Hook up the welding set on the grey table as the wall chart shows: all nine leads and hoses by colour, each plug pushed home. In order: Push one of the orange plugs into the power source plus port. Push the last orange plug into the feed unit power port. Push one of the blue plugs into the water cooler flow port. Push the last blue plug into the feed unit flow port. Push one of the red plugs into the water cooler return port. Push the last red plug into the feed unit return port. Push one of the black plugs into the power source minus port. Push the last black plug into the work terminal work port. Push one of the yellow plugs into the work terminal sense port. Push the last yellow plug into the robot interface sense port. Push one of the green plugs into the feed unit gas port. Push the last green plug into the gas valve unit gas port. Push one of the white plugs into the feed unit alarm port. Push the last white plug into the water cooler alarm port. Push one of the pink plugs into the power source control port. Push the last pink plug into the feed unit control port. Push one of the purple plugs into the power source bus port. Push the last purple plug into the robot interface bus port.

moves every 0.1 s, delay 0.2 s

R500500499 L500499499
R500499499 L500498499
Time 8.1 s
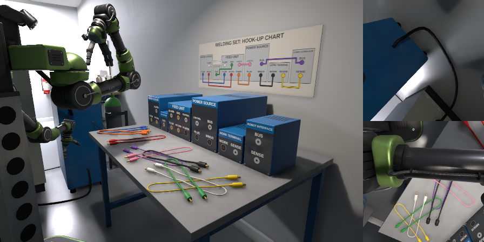C513 R406491504500600500529500596126t500425646i512574647m488574647e426512554 L275656662497588548470545416126t500575645i512426647m488426647e283594564

R500496499e500499500 L500496499e500495502
R500493498e500495500 L500492499e500491502
R500489498e500491500 L500488499e500487502
R500485498e500487500 L500484499e500483501
R500481499e500483500 L500480499e500479501
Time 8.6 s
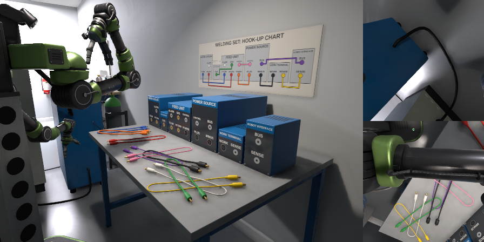C513 R406489504500600500529500596126t500425646i512574647m488574647e426510554 L275654662498588548470545416126t500575645i512426647m488426647e283592564

R500477499e500479501 L500476499e500475502
R500474499e499476500 L500473499e500473502
R500470498e499473500 L500470499e500473501
R500468498e499471500 L500468499e500473501
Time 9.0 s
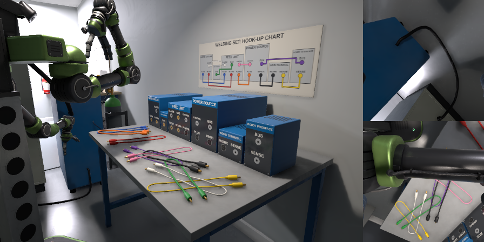C513 R406481504500600500529500596126t500425646i512574647m488574647e426502554 L275646662498588548470545416126t500575645i512426647m488426647e283584564

R500469498e500472500 L500469499e500473501
R500472499e500475500 L500471499e500473502
R500475499e500477500 L500473499e500473502
R500475499e500477501 L500474499e500473502
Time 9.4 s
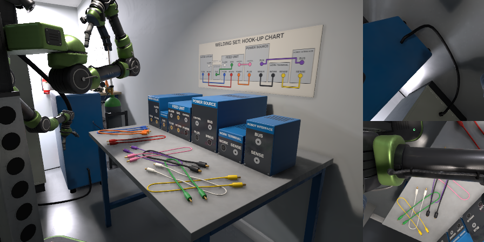C513 R406470504500600500529500596126t500425646i512574647m488574647e426492554 L275636662498588548470545416126t500575645i512426647m488426647e283575564

R500474498e500476501 L500474499e500473502
R500475498e500477501 L500475499e500473502
R500475498e500477500 L500474499e500473502
R500475498e500478501 L500474499e500473502
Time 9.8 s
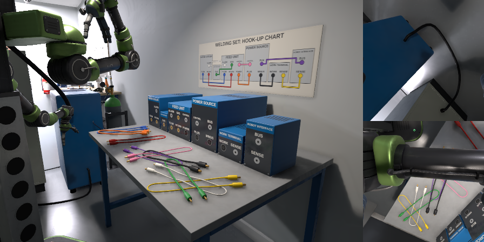C513 R406461504500600500529500596126t500425646i512574647m488574647e426483554 L275627662498588548470545416126t500575645i512426647m488426647e283567564

R500474499e499476500 L500472499e500473502
R500474499e499476501 L500473499e500473502
R500475499e499477501 L500474499e500473502
R500475498e500477501 L500475499e500473502
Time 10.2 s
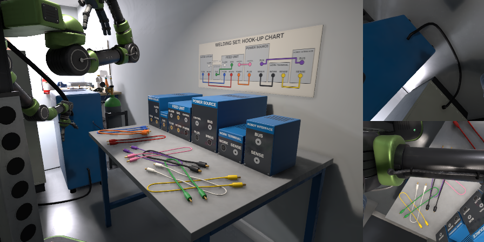C513 R406453504500600500529500596126t500425646i512574647m488574647e426474554 L275618662498588548470545416126t500575645i512426647m488426647e283558564

R500475498e500478501 L500475499e500473502
R500475498e500477500 L500474499e500473502
R500475498e500478501 L500474499e500473502
R500474498e500476500 L500472499e500473502
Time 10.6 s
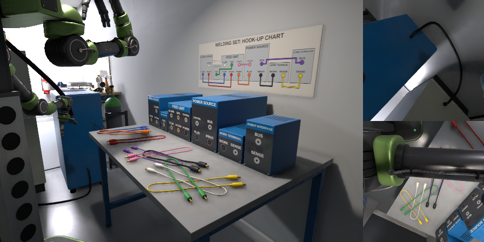C513 R406444504500600500529500596126t500425646i512574647m488574647e426465554 L275609662498588548470545416126t500575645i512426647m488426647e283549564

R500474499e500476500 L500473499e500473502
R500474499e499477501 L500473499e500473502
R500475499e499477501 L500474499e500473502
R500475498e500478501 L500475499e500473502
